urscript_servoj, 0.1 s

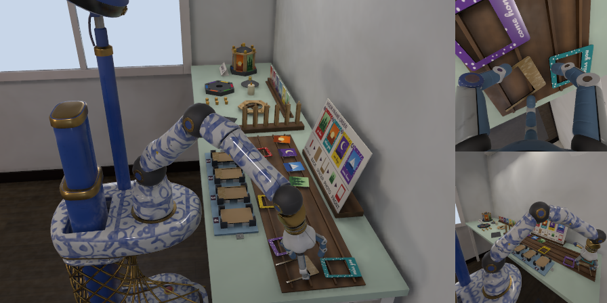R joints 41 36 -7 82 25 55 -14, 516 -346 36, 30 7 -95, 67 -72 16, 74, tips 0 -44 147, 40 23 147, -40 23 147. Torso joints 439. Base. Camera 206 -1128 895, 9 85 -52, 99 -11 0
servoj([0.7243, 0.6343, -0.1137, 1.4285, 0.4373, 0.9651, -0.2374])
rq_move(122)
set_thumb([0.000, -0.044, 0.147])
set_index([0.040, 0.023, 0.147])
set_middle([-0.040, 0.023, 0.147])
set_torso([0.439])
set_base([0.000, 0.000, 0.0000])

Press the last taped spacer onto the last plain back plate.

rq_move(141)
set_thumb([0.000, -0.041, 0.147])
set_index([0.036, 0.021, 0.146])
set_middle([-0.036, 0.021, 0.146])
